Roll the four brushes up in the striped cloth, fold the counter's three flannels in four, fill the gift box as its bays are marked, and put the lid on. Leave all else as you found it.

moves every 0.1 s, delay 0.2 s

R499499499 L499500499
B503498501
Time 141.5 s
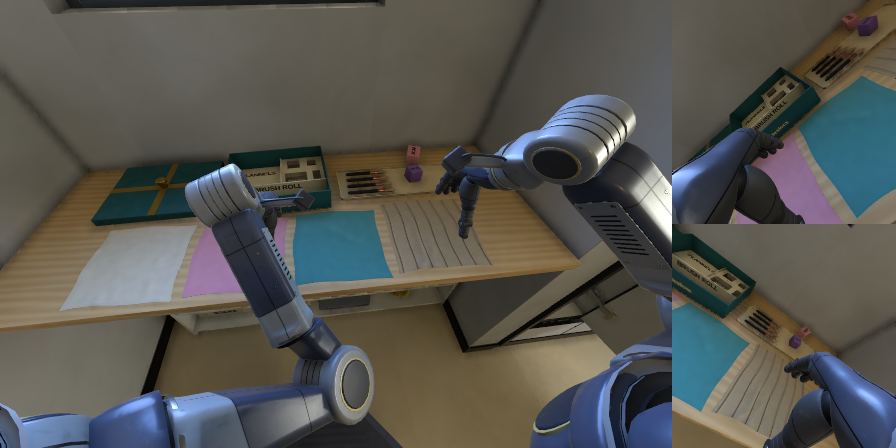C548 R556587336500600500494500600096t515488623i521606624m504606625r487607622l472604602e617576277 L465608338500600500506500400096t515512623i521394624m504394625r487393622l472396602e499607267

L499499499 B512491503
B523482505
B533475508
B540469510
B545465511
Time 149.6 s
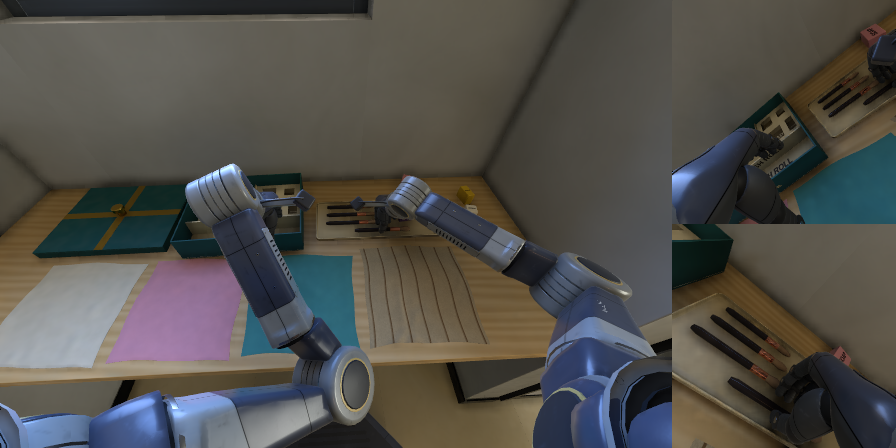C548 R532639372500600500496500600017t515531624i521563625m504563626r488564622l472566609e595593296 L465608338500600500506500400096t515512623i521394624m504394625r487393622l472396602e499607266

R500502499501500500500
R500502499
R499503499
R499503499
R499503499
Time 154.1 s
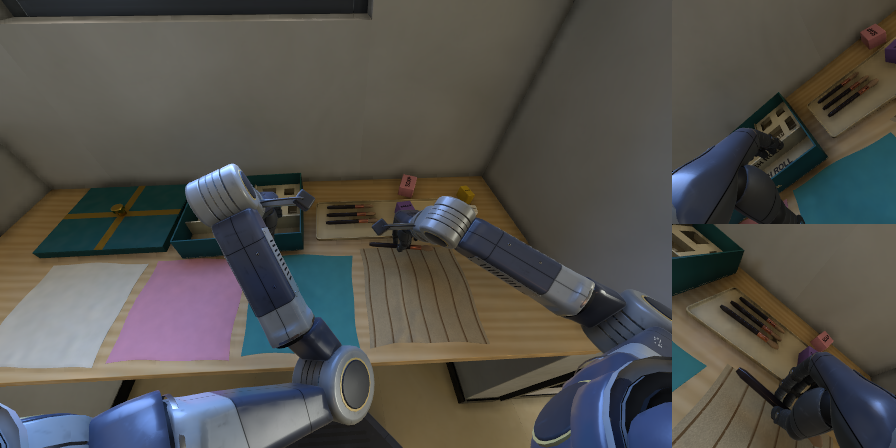C548 R542630343500600501494499600007t515535624i521558625m504557625r488553622l472554609e610595276 L465608338500600500506500400096t515512623i521394624m504394625r487393622l472396602e499607267

R512503462e512504465
R511506465499499500500e510503464
R507512474
R503517484
R500516491
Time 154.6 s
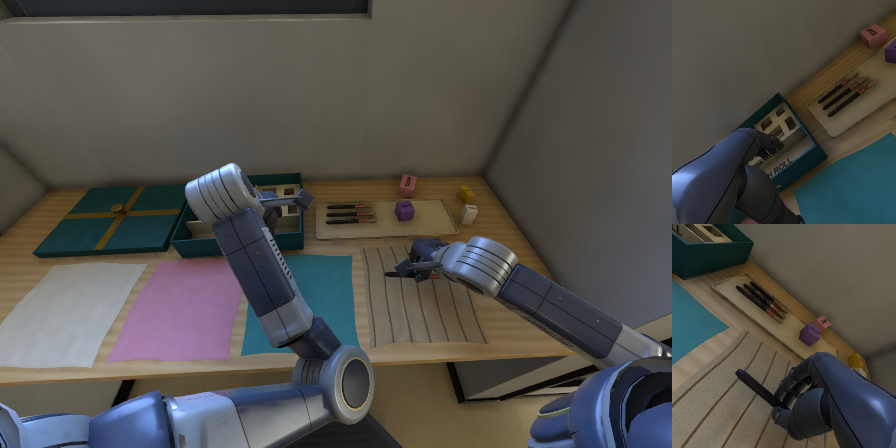C548 R548632325500600500493500600007t514535624i521558625m504557626r488553622l472554609e616597261 L465608338500600500506500400096t515512623i521394624m504394625r487393622l472396602e499607267

R499511495
R500506498t501510497m500496498
R500501499
hold
hold
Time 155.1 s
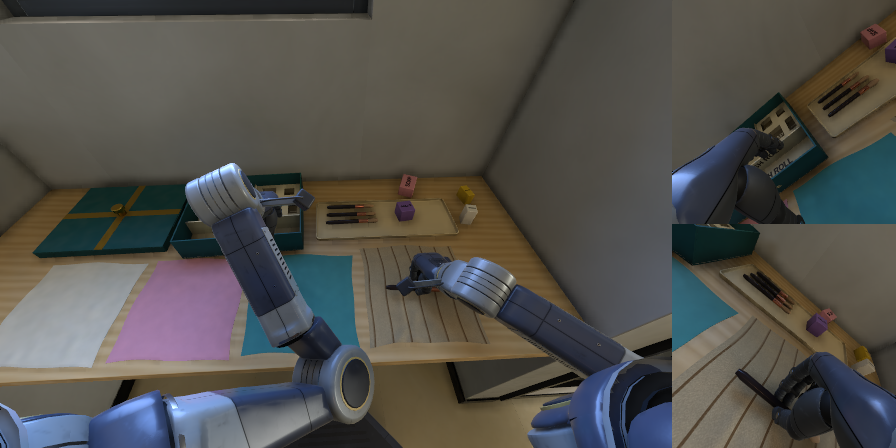C548 R548639322500600500493500600007t514535624i521558625m504557625r488553622l472554609e616600252 L465608338500600500506500400096t515512623i521394624m504394625r487393622l472396602e499607267

hold
R499500499
R499501499
R500502499500499500500
R500502499
R499503499500499499500
R499503499500498499500
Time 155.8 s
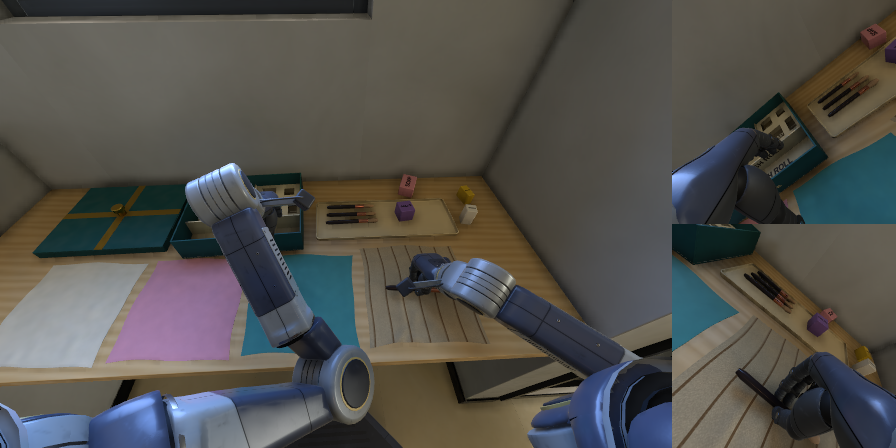C548 R549639322500600500492500600007t514535624i521558625m504557625r488552621l472554609e616600252 L465608338500600500506500400096t515512623i521394624m504394625r487393622l472396602e499607267

R499503499500498500500t501510497r500501500
R499503499500498500500
R499503499
R500504499500499500500t500505499i500497499m500498500
R499499499500500500500
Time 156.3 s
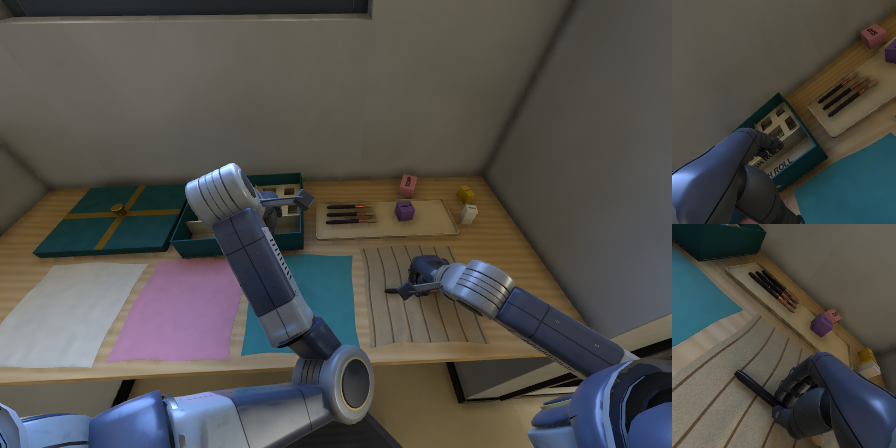C548 R548641322500600500489500599005t515537624i520557625m504556625r488553621l472554609e616599252 L465608338500600500506500400096t515512623i521394624m504394625r487393622l472396602e499607267

hold
hold
hold
hold
hold
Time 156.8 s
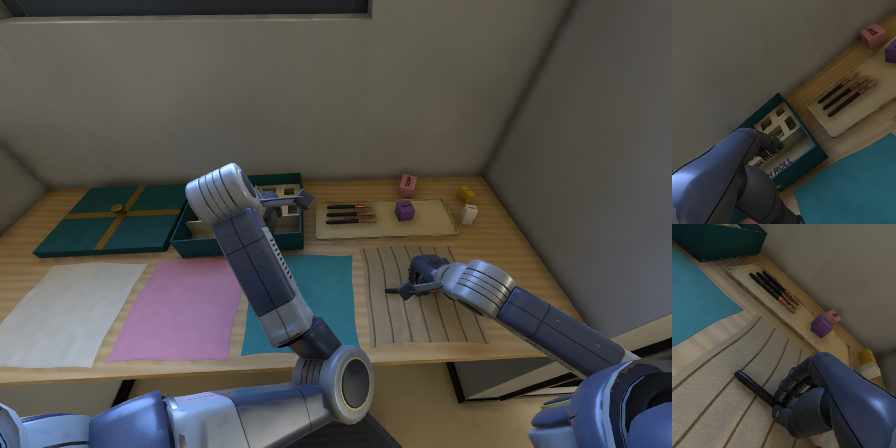C548 R548641322500600500489500599004t514537624i521557625m504556626r488553621l472554609e616599252 L465608339500600500506500400096t515512623i521394624m504394625r487393622l472396602e499607267

R500500499500499500500t501504499
R500499499t500501500i500499500m500499500
Rt500499500i500501500m500501500r500501500l500501500
R499500498t500498500i500503500m500503500r500503500l500503500
Rt500496500i500504500m500504500r500504500l500504500
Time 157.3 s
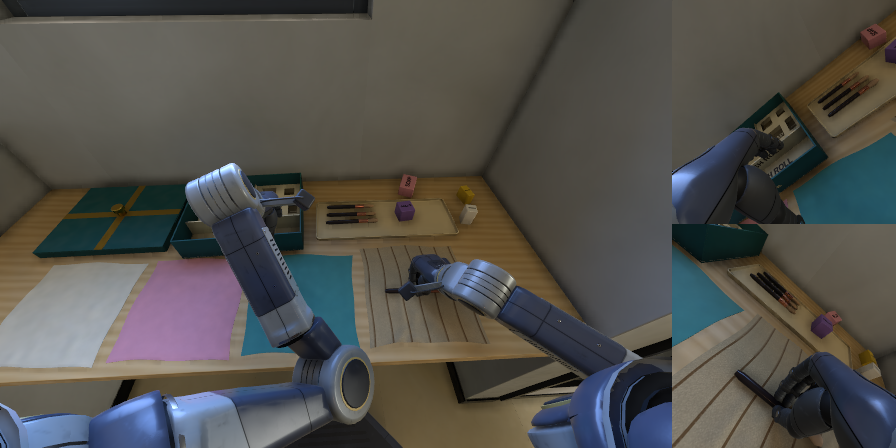C548 R548640322500600500488500599005t514536624i521557625m504556626r488553621l472554609e616599251 L465608338500600500506500400096t515512623i521394624m504394625r487393622l472396602e499607267

Rm500504500r500504500l500504500
Rm500504500r500504500l500504500
Rr500505500l500507500
Rm500501500
hold
